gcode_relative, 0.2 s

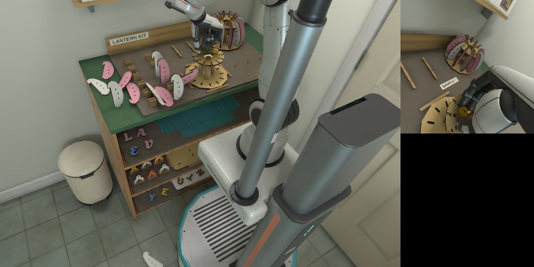R 596 -65 1010, -1 0 -100, 41 -91 -1, 24, tips 21 44 177, 34 90 178, 9 89 178, -14 56 93, -31 56 84. Base. Camera -336 526 1699, 55 -37 -75, -49 -87 7

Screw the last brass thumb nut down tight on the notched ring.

G91 G1 X-0.8 Y0.3 Z0.1 A0.1 B-0.3 C17.8 S24.4
M100 (ring) 0.3 0.3 1.0
